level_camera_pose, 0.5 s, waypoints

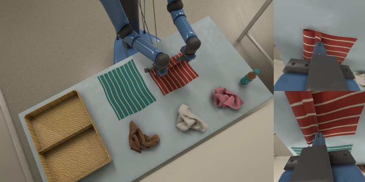R 86 1261 536, -5 99 9, 48 10 -87, 2. L 259 1261 632, -5 99 9, 48 10 -87, 2. Base. Camera 1318, -4 95 31, 100 4 0
R521815384495599509548510413002 L565815408495599509548510413002 B500500500

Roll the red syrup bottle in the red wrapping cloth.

R522815384494599510548512413012 L565815408494599510548511413012
